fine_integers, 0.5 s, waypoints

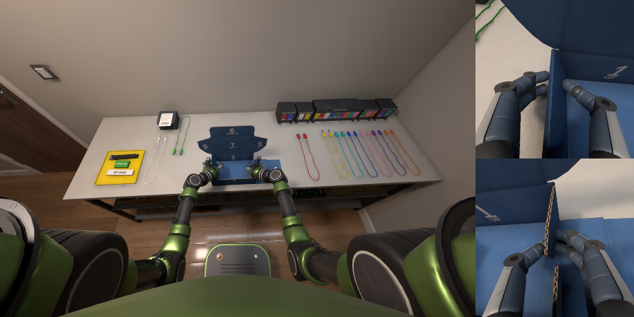R 594 -91 827, 72 13 -68, 11 -99 -6, 0, tips 0 -8 145, 12 8 147, -12 5 144. L 597 139 849, 82 2 -58, 4 -100 2, 19, tips 0 20 144, 12 -16 145, -12 -17 145. Base. Head 0 58. Camera 100 -1 1696, 53 0 -85, 0 -100 0
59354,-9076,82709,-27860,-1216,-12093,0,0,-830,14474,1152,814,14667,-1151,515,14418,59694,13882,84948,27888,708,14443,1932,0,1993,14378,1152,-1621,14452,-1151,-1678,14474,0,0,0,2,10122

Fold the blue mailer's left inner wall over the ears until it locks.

59216,-9004,82198,-27696,-1308,-12474,0,0,924,13592,1152,-172,14269,-1152,-791,13816,59894,14282,84948,27991,592,14642,201,0,528,13905,1151,-714,14184,-1152,-840,14292,16,-6,-5,26,10113
